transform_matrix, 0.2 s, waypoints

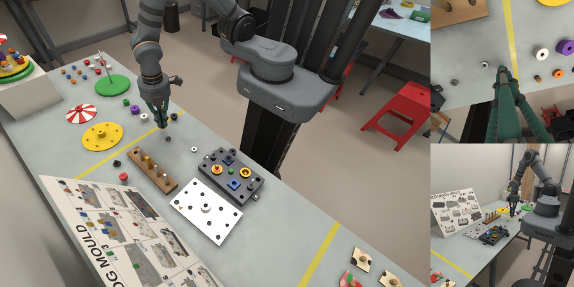R 385 -242 52, 1 -1 -100, 49 -87 1, 10. Base. Camera 694 293 657, -48 -41 -78, -67 74 3
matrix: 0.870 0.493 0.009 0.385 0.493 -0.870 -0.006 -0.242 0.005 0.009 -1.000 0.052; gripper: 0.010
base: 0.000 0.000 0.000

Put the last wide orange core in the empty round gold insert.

matrix: 0.869 0.494 -0.001 0.376 0.494 -0.869 -0.005 -0.173 -0.003 0.004 -1.000 0.114; gripper: 0.000
